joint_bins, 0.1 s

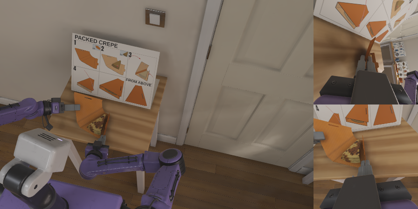R joints 66 14 70 111 -37 112 -110, 447 44 19, 86 7 -50, 8 -100 -1, 1. L joints 84 68 66 100 3 -25 -44, 557 202 63, 48 -77 -42, -31 -59 74, 8. Torso joints 726. Base. Camera -71 -280 1272, 52 8 -85, 21 -98 3

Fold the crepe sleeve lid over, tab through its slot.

128 128 128 128 128 128 128 0 127 129 129 130 126 128 121 20 128 128 128 128
